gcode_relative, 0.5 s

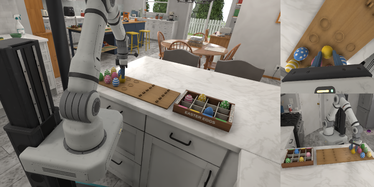R 75 527 58, 0 0 -100, 38 -93 0, 35. Base. Camera 322 -434 475, -11 87 -48, 99 15 6

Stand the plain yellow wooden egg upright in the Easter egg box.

G91 G1 X31.0 Y-18.3 Z35.7 A0.0 B0.0 C0.0 S33.9
